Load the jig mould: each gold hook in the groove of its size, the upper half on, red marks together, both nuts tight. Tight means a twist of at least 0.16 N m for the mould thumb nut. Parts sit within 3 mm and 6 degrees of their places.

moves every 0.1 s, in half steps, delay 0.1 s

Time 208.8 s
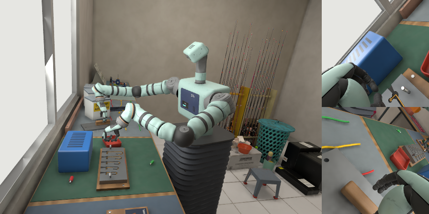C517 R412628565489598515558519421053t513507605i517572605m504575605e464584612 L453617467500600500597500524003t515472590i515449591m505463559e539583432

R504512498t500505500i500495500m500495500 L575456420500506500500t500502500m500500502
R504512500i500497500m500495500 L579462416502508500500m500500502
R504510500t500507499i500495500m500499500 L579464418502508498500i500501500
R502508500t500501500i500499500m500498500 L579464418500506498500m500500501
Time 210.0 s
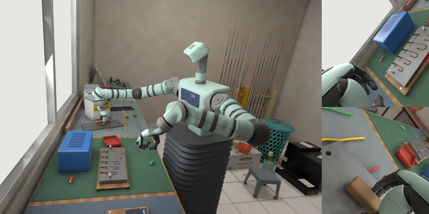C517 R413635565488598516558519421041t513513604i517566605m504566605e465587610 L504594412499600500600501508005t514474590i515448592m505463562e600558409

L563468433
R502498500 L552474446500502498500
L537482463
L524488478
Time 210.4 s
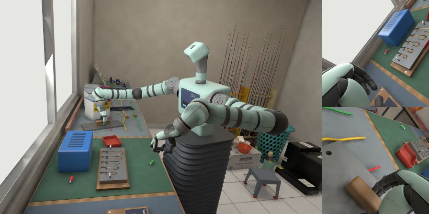C517 R413635565488598516558520421041t513513604i517566605m504566605e465587610 L515589400500600501600500506005t514474590i515448592m505463562e610549412

L513494489498500500500
hold
hold
hold
hold
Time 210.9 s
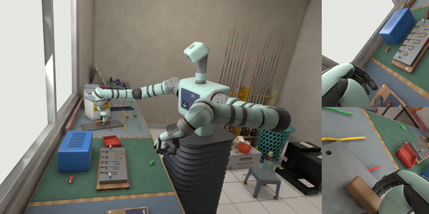C517 R413635565488598516558520421041t513513604i517566605m504566605e465587610 L516588399500600500600500506005t514474590i515448592m505463562e611547413

hold
L502496504
hold
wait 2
Rt501512500i500487500m500487500
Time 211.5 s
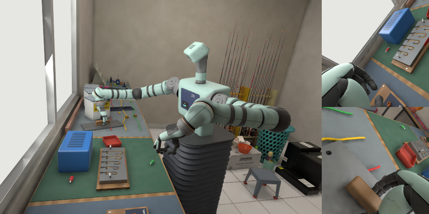C517 R413635565488598516558520421041t513513604i517566605m504566605e465587610 L516588399500600500600500506005t514474590i515448592m505463562e611547413

Rt502523499i501483498m500484498
Rt504530493i501480495m500481493
Rt505531489i500481493m500482491
Rt505535483i499481492m500482490
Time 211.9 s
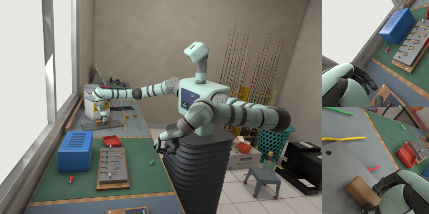C517 R413635565488598516558520421017t515525605i519554605m503554604e465587610 L516588399500600500600500506005t514474590i515448592m505463562e611547413

Rm501483490
Ri497482492
hold
hold
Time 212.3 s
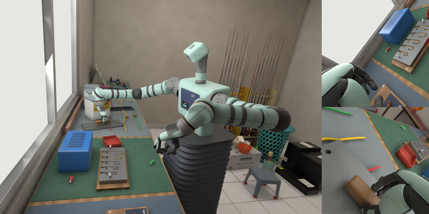C517 R413635565488598516558519421016t517524605i521553604m505553603e465587610 L516588399500600500600500506005t514474590i515448592m505463562e611547413

R502488502
R502476500
R502462500
R504456500
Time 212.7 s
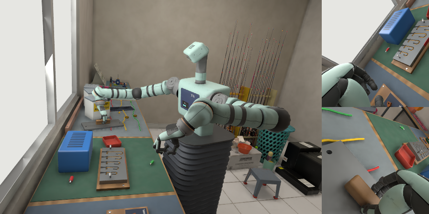C517 R412632565488598516558519421016t517525605i520553604m506553603e465585611 L516588399500600500600500506005t514474590i515448592m505463562e611547413

R504456500
R502466500
R502480500
hold
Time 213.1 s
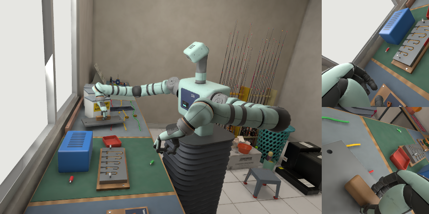C517 R413626565488598516558520421016t517525605i520553604m506553603e464583612 L516588399500600500600500506005t514474590i515448592m505463562e611547413

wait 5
R504492500
hold
R504492500
hold
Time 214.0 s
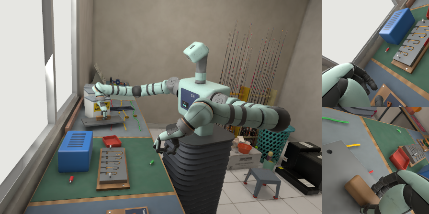C517 R413626565488598516558520421016t517525605i520553604m506553603e464583612 L516588399500600500600500506005t514474590i515448592m505463562e611547413

hold
R504470500
R506446496
R515428483500504500500
R531424464500512500500
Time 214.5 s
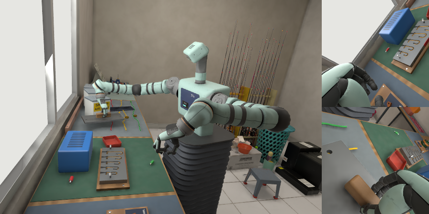C517 R414617564488598516557519420016t517525605i520553604m506553603e463578614 L516588399500600500600500506005t514474590i515448592m505463562e611547413

R549446440500528500500
R560472420498540498500
R565488415498548498500e504520496
R567494415498552500500
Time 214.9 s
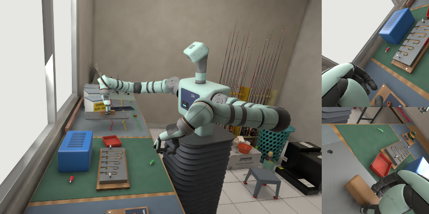C517 R426611548493598518533519408016t517525605i520553604m506553603e464578615 L516588399500600500600500506005t514474590i515448592m505463562e611547413

R567494415498552500500
R567494413496552500500
R563494411496554500500
R559492406496554500500
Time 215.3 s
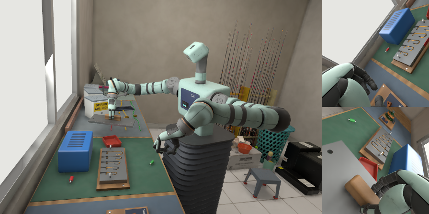C517 R440611529501598519494519402016t517525605i520553604m506553603e462580611 L516588399500600500600500506005t514474590i515448592m505463562e611547413

R554492404496552500500e485508431
R548492403496552500500
R544494401498552500500
R538494399498552500500
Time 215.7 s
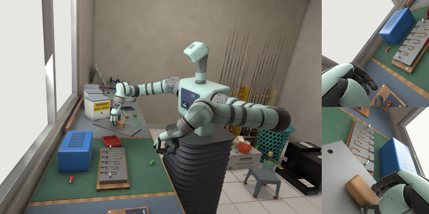C517 R450611507508598516457518412016t517525605i520553604m506553603e459580593 L516588399500600500600500506005t514474590i515448592m505463562e611547413

R532492396496552502500
R526492396496552502500
R522492395498554502500e520488375
R518492395498554502500e532486374
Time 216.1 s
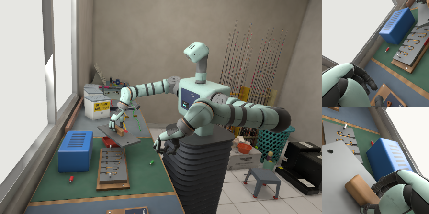C517 R456611484513599511425517436016t517525605i520554604m506553603e460576568 L516588399500600500600500506005t514474590i515448592m505463562e611547413

R514492395498552504500
R512490395498548504500
R514492401498538504500
R513494413498526502500
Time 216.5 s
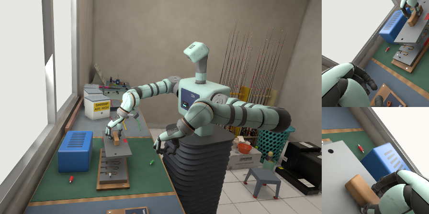C517 R458611460515599506408516465016t517525605i520554604m506553603e472571542 L516588399500600500600500506005t514474590i515448592m505463562e611547413

R509506440498514502500
R506518468
R503518488
R500514500
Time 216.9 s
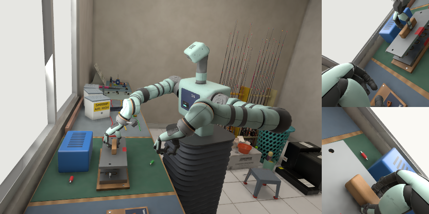C517 R460615451515599505406516471016t517525605i520554605m506553603e482570531 L516588399500600500600500506005t514474590i515448592m505463562e611547413

hold
R502496504
hold
hold
hold
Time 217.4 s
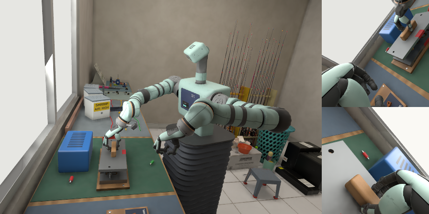C517 R460617451514599505405515471016t517525605i520554604m506553603e482570531 L516588399500600500600500506005t514474590i515448592m505463562e611547413

hold
R502492506
R501490508
hold
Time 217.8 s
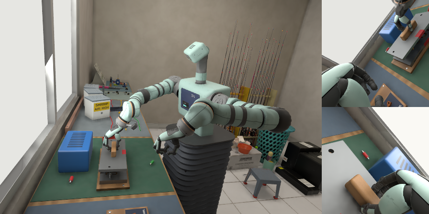C517 R459617451514599505405515471016t517525605i520554605m506553603e481571532 L516588399500600500600500506005t514474590i515448592m505463562e611547413

hold
R502492504
hold
R502494504500500502500
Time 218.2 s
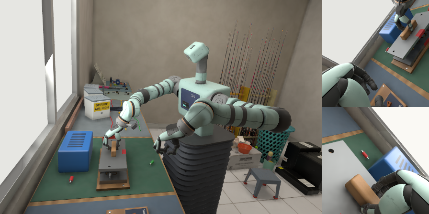C517 R459617451514599505405515471016t517525605i520554605m506553603e481571532 L516588399500600500600500506005t514474590i515448592m505463562e611547413

R504502504500496504500
R506506502502494504500
R504504504
R502498504
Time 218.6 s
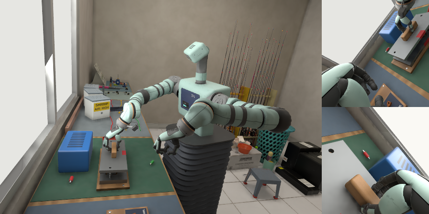C517 R460619451512599506406513469016t517525605i520554605m506553603e482572532 L516588399500600500600500506005t514474590i515448592m505463562e611547413

R502494504
hold
hold
R504492502498498500500
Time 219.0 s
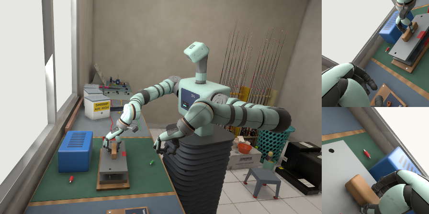C517 R460620451512599506406513469016t517525605i520554604m506553603e482572532 L516588399500600500600500506005t514474590i515448592m505463562e611547413

hold
R502490504500498500500
hold
hold
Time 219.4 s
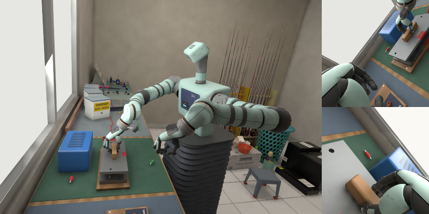C517 R460619451512599506406513467016t517525605i520554604m506553603e482572532 L516588399500600500600500506005t514474590i515448592m505463562e611547413

R502492504
hold
hold
hold
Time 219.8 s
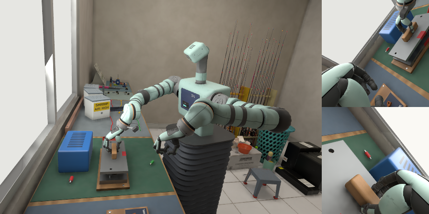C517 R460620451512599506406513467016t517525605i520554605m506553603e482572532 L516588399500600500600500506005t514474590i515448592m505463562e611547413

R502492504500502500500
hold
hold
hold
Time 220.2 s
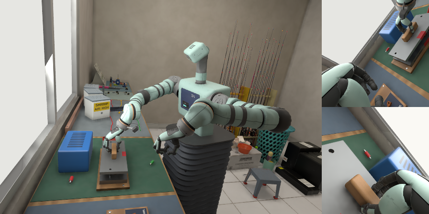C517 R460620451512599506406513468016t517525605i520554605m506553603e482572532 L516588399500600500600500506005t514474590i515448592m505463562e611547413

R502494504
R502500504
R502502504
R502502504
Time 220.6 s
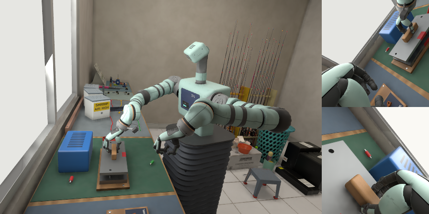C517 R460621451512599506406513468016t517525605i520554604m506553603e482572531 L516588399500600500600500506005t514474590i515448592m505463562e611547413

R502502506
R502504506
R502504504
R504504504
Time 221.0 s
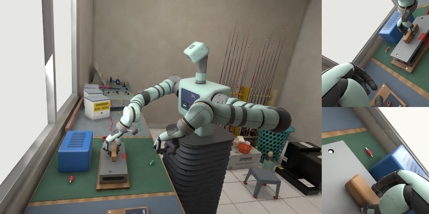C517 R460624451512599506406513468016t517525605i520554605m506553603e483574532 L516588399500600500600500506005t514474590i515448592m505463562e611547413

R504502504
R502502504
R500502504
R502504504
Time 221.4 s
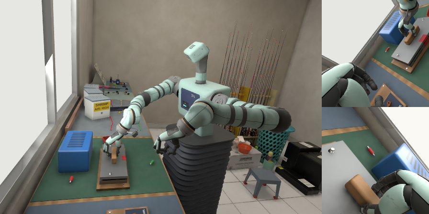C517 R460626451512599506406513468016t517525605i520554605m506553603e483575531 L516588399500600500600500506005t514474590i515448592m505463562e611547413

R502504504
R502500504
hold
hold
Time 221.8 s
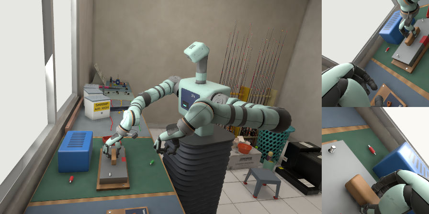C517 R460627451512599506406513468016t517525605i520554604m506553602e484575531 L516588399500600500600500506005t514474590i515448592m505463562e611547413

R502500504t501530487i497484494m499486493
Rt500514496i499493498m499494497
R502500504t500499500i500501500m500501500
hold
Rt500499500i500502500m500502501
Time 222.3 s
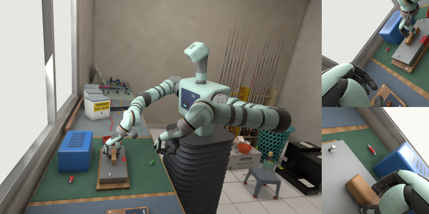C517 R460628451512599506406513468019t517523605i520555605m506554602e484576531 L516588399500600500600500506005t514474590i515448592m505463562e611547413

Rt500499500i500502500m500502501
Rt500496499i501504500m500505500 L502496504
Rt497488499i499510500m499511501
Rt496491499i498508500
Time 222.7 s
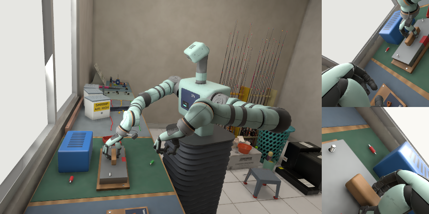C517 R460628451512599506406513468029t517518605i521560605m506560603e484576531 L516588399500600500600500506005t514474590i515448592m505463562e611547413

Rt497495500i498504501m498506502
Rt498500499m498500501
Rt499501500i499500500m499499501
Rt499501500m499499500
hold
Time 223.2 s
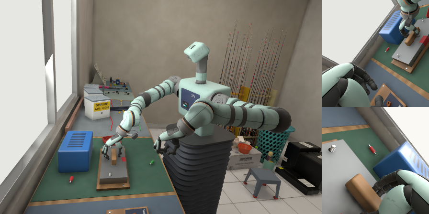C517 R460628451512599506406513468038t513514604i518565605m504564605e484576531 L516588399500600500600500506005t514474590i515448592m505463562e611547413

hold
R502482504
R502468506
R500452522
R499442542e457484537
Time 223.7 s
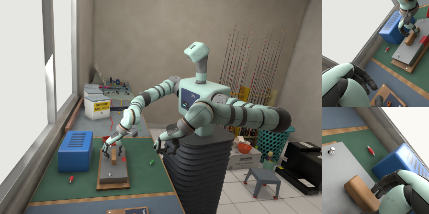C517 R460624452512599506406513468038t513514605i518565605m503564605e481574533 L516588399500600500600500506005t514474590i515448592m505463562e611547413

R494460576
R492486608500500502500
R491500622
R490502624500500502500
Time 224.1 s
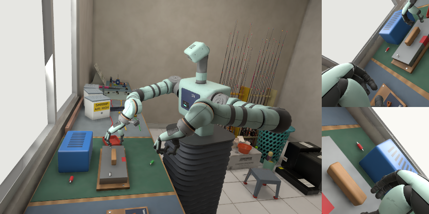C517 R458617469510599505406511468038t513514605i518565605m503564605e467577553 L516588399500600500600500506005t514474590i515448592m505463562e611547413

R492504622
R492504622502500500500
R492504622502500502500
R491504622500502502500
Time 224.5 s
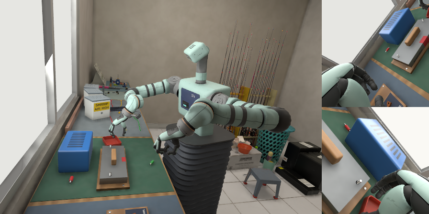C517 R456618496508600504406509467038t513514605i518565605m503564605e459579579 L516588399500600500600500506005t514474590i515448592m505463562e611547413

R490504624
R490504624500500502500
R491504622
R491504622500500502500
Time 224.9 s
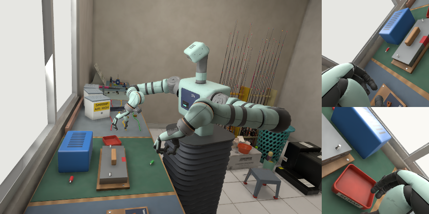C517 R454620522506600502406507468038t513514605i518565605m503564605e460577606 L516588399500600500600500506005t514474590i515448592m505463562e611547413

R493506622
R493504622500502502500
R491504622
R491504620500500502500
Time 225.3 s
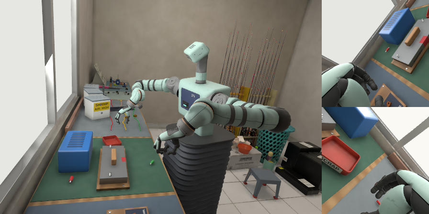C517 R452621548504600501405505468038t513514605i518565605m503564605e472568634 L516588399500600500600500506005t514474590i515448592m505463562e611548413

R493504620500500502500
R493502620500502502500
R491502620500502504500
R491502618
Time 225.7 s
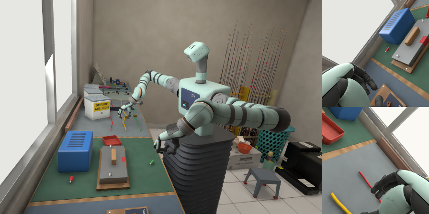C517 R450622575502600501405503468038t513514605i518565605m503564605e489543649 L516588399500600500600500506005t514474590i515448592m505463562e611548413

R491502618498500502500
R491502618498500502500
R493502618500500502500
R493506612500500502500
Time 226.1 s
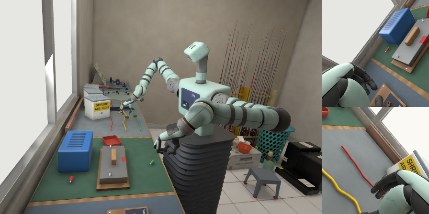C517 R447624601500600500405500468038t513514605i518565605m503564605e500522646 L516588399500600500600500506005t514474590i515448592m505463562e611548413

R495518590
R499530564
R501532536
R501526512
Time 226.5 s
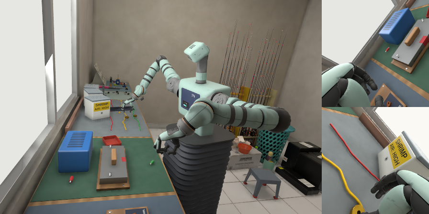C517 R446629618500600499405500468038t513514605i518565605m503564605e502525650 L516588399500600500600500506005t514474590i515448592m505463562e611548413

R502514500
hold
hold
R502496502
